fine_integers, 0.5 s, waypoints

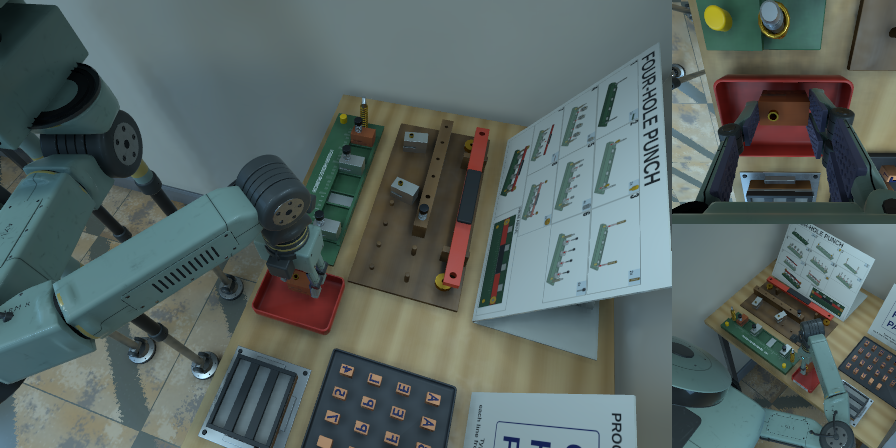R 576 -112 50, 0 0 -100, 99 -14 0, 47. Base. Camera 729 -376 687, -15 50 -85, 98 18 -7
57584,-11203,4952,-23669,-20625,54,4745,0,0,0

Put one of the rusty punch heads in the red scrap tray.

57529,-11120,4302,-23672,-20647,41,5765,-3,-18,-1
